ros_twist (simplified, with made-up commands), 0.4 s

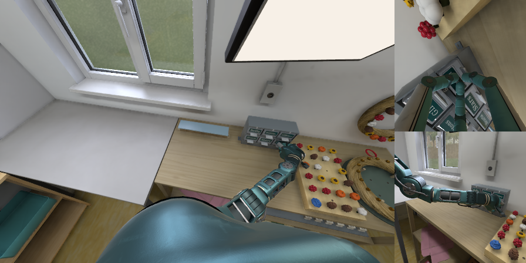R 343 -625 73, 72 -42 -56, 21 89 -41, 9, tips 0 -12 151, 11 6 152, -12 7 152. Base. Camera 100 -24 741, 59 -21 -78, -33 -94 0

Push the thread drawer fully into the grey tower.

twist: {linear: {x: -0.075, y: 0.047, z: 0.040}, angular: {x: -0.22, y: 0.30, z: 0.10}}
gripper: {position: 0.062}
thumb: {thumb_x: 0.000, thumb_y: -0.052, thumb_z: -0.001}
index: {index_x: 0.052, index_y: 0.030, index_z: -0.004}
middle: {middle_x: -0.043, middle_y: 0.026, middle_z: 0.000}
cmd_vel: {linear: {x: 0.000, y: 0.000}, angular: {z: 0.000}}
